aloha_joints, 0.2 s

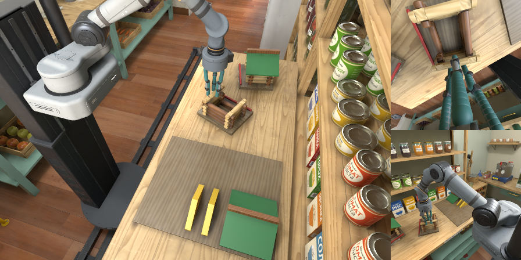R joints -80 60 51 86 -13 50 -1, 493 302 112, 0 1 -100, 12 -99 -1, 30. Torso joints 843. Base. Camera 668 -496 814, -20 61 -76, 95 30 -1
[-1.390, 1.047, 0.891, 1.498, -0.219, 0.875, -0.016, 0.23, 0.843, 0.000, 0.000, 0.000]

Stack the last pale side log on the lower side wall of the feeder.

[-1.393, 1.050, 0.906, 1.500, -0.213, 0.855, -0.010, 0.17, 0.843, 0.000, 0.000, 0.000]
